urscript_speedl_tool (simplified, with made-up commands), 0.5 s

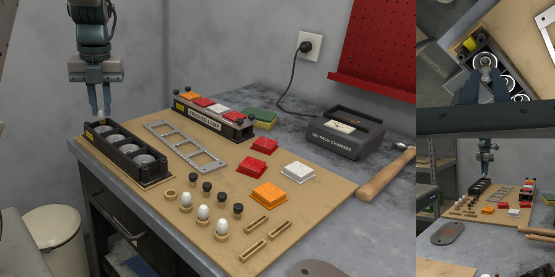R -232 321 711, 0 100 0, 99 0 15, 18. Base. Camera 415, 2 48 88, 100 -5 0

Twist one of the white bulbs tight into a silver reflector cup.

speedl(in_tool([-0.001, -0.001, 0.047, 0.00, 0.00, 0.00]), a=5)
rq_move(223)
set_base([0.000, 0.000, 0.000])
